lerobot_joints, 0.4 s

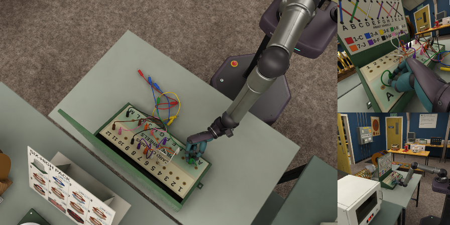R joints -8 79 -5 80 28 -57 55, 754 -3 887, 84 27 -47, 42 -87 26, 0, tips 18 38 124, 16 59 125, 6 45 63, -10 43 56, -21 42 51. Torso joints 788. Base. Camera 993 70 2192, -25 -20 -95, -60 80 -1
{"j1.pos": -7.8, "j2.pos": 79.2, "j3.pos": -5.1, "j4.pos": 80.3, "j5.pos": 28.1, "j6.pos": -56.9, "j7.pos": 54.6, "grip.pos": 0, "thumb_x.pos": 18.1, "thumb_y.pos": 38.2, "thumb_z.pos": 123.8, "index_x.pos": 15.7, "index_y.pos": 59.3, "index_z.pos": 125.0, "middle_x.pos": 6.4, "middle_y.pos": 44.9, "middle_z.pos": 63.0, "ring_x.pos": -10.5, "ring_y.pos": 42.8, "ring_z.pos": 56.1, "little_x.pos": -21.5, "little_y.pos": 41.9, "little_z.pos": 51.1, "t1.pos": 788.4, "forward.pos": 0.0, "left.pos": 0.0, "turn_left.pos": 0.0}

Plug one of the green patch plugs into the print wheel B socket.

{"j1.pos": -7.0, "j2.pos": 77.7, "j3.pos": -4.8, "j4.pos": 81.5, "j5.pos": 26.4, "j6.pos": -55.1, "j7.pos": 56.0, "grip.pos": 0, "thumb_x.pos": 19.5, "thumb_y.pos": 36.3, "thumb_z.pos": 124.0, "index_x.pos": 15.7, "index_y.pos": 62.2, "index_z.pos": 125.0, "middle_x.pos": 6.3, "middle_y.pos": 44.9, "middle_z.pos": 63.1, "ring_x.pos": -10.7, "ring_y.pos": 43.0, "ring_z.pos": 55.6, "little_x.pos": -21.0, "little_y.pos": 41.9, "little_z.pos": 51.1, "t1.pos": 788.5, "forward.pos": 0.0, "left.pos": -0.1, "turn_left.pos": 0.0}
